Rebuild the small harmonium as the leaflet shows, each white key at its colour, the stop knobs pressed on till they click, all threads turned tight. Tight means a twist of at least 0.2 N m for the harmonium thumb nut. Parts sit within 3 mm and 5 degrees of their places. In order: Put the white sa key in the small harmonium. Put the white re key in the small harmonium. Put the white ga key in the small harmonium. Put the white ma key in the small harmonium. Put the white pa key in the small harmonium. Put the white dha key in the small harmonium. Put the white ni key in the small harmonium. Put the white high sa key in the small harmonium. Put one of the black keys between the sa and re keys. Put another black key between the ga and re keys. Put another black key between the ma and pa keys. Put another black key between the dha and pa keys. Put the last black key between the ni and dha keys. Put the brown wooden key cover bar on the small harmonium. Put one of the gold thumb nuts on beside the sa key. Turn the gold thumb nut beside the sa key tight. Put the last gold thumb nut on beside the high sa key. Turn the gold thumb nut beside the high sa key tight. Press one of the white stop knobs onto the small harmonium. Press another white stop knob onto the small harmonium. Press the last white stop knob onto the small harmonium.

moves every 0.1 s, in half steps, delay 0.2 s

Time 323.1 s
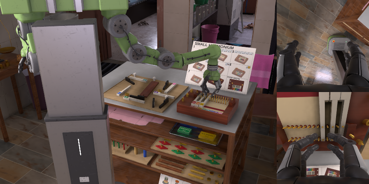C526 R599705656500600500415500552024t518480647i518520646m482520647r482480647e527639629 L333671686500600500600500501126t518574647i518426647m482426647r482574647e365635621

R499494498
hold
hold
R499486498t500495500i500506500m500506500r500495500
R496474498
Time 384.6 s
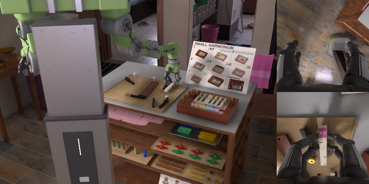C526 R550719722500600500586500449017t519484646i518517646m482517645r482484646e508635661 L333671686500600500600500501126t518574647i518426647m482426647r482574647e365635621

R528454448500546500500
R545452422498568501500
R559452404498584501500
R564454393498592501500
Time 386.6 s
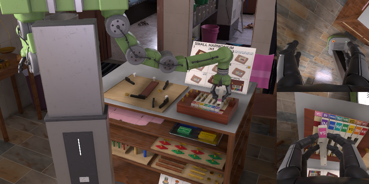C526 R606700628500600500405499533017t519484646i518517646m482517645r482484646e530639617 L333671686500600500600500501126t518574647i518426647m482426647r482574647e365635621

R503506491
R499504496
hold
hold
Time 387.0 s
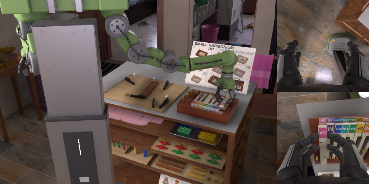C526 R610703621500600500415500552017t519484646i518517646m482517645r482484646e533637614 L333671686500600500600500501126t518574647i518426647m482426647r482574647e365635621

hold
R497498499
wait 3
R499502498
R499506498501502502500
R498508497
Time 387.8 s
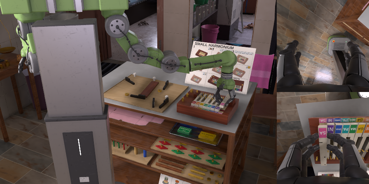C526 R610703621500600500415500552017t519484646i518517646m482517645r482484646e533638614 L333671686500600500600500501126t518574647i518426647m482426647r482574647e365635621

R498510497
R496514498
R497510499
R499506498
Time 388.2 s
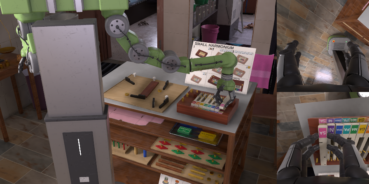C526 R610705621499600500415499553017t519484646i518517646m482517645r482484646e534637614 L333671686500600500600500501126t518574647i518426647m482426647r482574647e365635621

R499504498
hold
hold
Rt500506498i500491497m500491497r500509497
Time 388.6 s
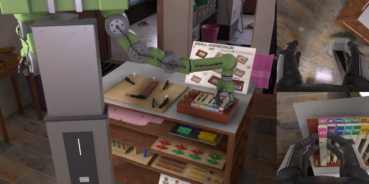C526 R610707621499600500415499553017t519484646i518517646m482517645r482484646e534638614 L333671686500600500600500501126t518574647i518426647m482426647r482574647e365635621

Rt500501500i500499500m500499500r500501500
Rt500499500i500501500m500501500r500499500
Rt500499500i500502500m500502500r500499500
Rt500498500i500502500m500502500r500498500
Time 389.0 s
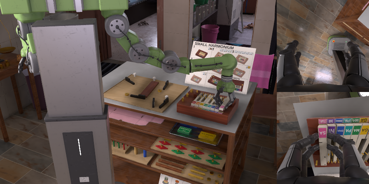C526 R610707621499600500415499553018t519483646i518517646m482517646r482483646e534638614 L333671686500600500600500501126t518574647i518426647m482426647r482574647e365635621

Rt500498499i500503500m500503500r500498499
Rt500494500i500507501m500507501r500494500
Ri500509501m500509501
Ri500509501m500509501
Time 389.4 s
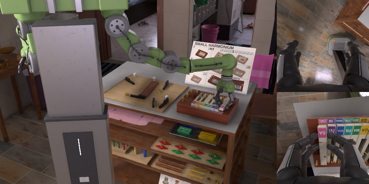C526 R610707621499600500415499553022t519481646i518518645m482519645r482481646e534638614 L333671686500600500600500501126t518574647i518426647m482426647r482574647e365635621

Ri500508501m500508501
R497496499i500506501m500506501
R497488499r500499500
R499482498i500502501m500499501
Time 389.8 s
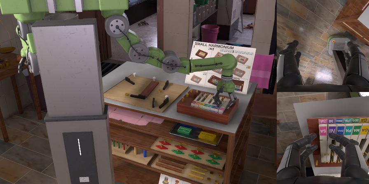C526 R610707621499600500415499553034t519476646i518526646m482526646r482476646e534638614 L333671686500600500600500501126t518574647i518426647m482426647r482574647e365635621

R499480498i500497500m500496500
R497484499i500496500
R497490499
Rm500498500
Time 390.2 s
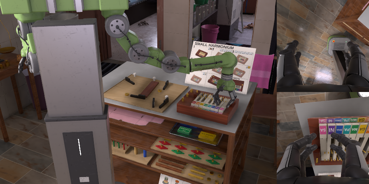C526 R610704621500600500415500553038t519475646i518529647m482528647r482475646e534637614 L333671686500600500600500501126t518574647i518426647m482426647r482574647e365635621

hold
Ri500499500
R492498496500494500500t500495500i500504500m500504500r500495500
R479496494502486499500
